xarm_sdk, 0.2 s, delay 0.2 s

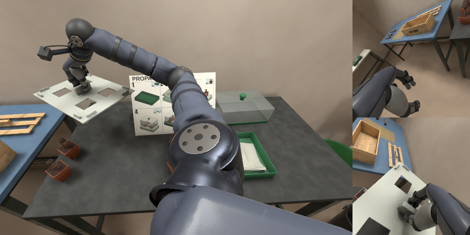R 571 -445 296, 0 0 -100, 98 -21 0, 9, tips 15 34 124, 23 57 125, 6 57 126, -10 42 56, -22 41 51. L 421 300 224, 0 0 -100, -97 26 0, 34, tips 15 -22 124, 24 -72 126, 6 -71 125, -10 -41 66, -21 -39 60. Base. Head -72 42. Camera 76 -79 600, 23 -70 -67, -95 -31 0
right.set_servo_cartesian([570.8, -445.3, 295.8, -180.0, 0.0, 78.1])
right.set_gripper_position(75)
right.move_thumb(15.2, 33.5, 124.0)
right.move_index(23.2, 57.3, 125.2)
right.move_middle(6.1, 56.8, 125.5)
right.move_ring(-10.0, 41.9, 56.1)
right.move_little(-21.7, 41.5, 50.9)
left.set_servo_cartesian([420.5, 299.7, 224.3, -179.9, -0.1, -104.9])
left.set_gripper_position(302)
left.move_thumb(14.7, -22.4, 124.3)
left.move_index(23.8, -71.6, 125.6)
left.move_middle(6.1, -71.5, 125.3)
left.move_ring(-9.7, -40.5, 65.8)
left.move_little(-21.0, -39.3, 59.7)
base.move(0.0, 0.0, 0.0)
head.move(-72.1, 42.4)

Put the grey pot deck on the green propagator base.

right.set_servo_cartesian([553.0, -411.6, 297.1, -179.9, -0.2, 95.2])
right.set_gripper_position(0)
right.move_thumb(16.9, 55.0, 116.0)
right.move_index(21.3, 46.0, 120.7)
right.move_middle(5.5, 46.1, 120.3)
right.move_ring(-10.1, 42.1, 55.9)
right.move_little(-21.3, 41.5, 50.8)
left.set_servo_cartesian([420.3, 299.9, 224.3, -179.9, -0.1, -104.9])
left.move_thumb(14.8, -22.2, 124.3)
left.move_index(23.8, -70.7, 125.5)
left.move_middle(6.1, -70.6, 125.3)
left.move_little(-21.2, -39.3, 59.5)
base.move(0.2, 0.0, 0.0)
